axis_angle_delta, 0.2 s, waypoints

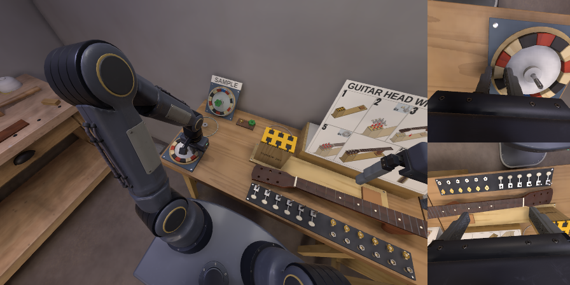R 297 -266 323, 0 0 -100, 0 100 0, 110. L 337 267 32, 0 0 -100, 0 100 0, 25. Base. Camera 36 32 649, 51 25 -82, 44 -90 0

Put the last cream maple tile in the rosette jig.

right position: 0.0 0.0 0.0
left position: 0.0 0.0 0.1; rotation: -0.14 -0.99 0.04 0.2; gripper: 3.1
base: 0.0 0.0 0.0
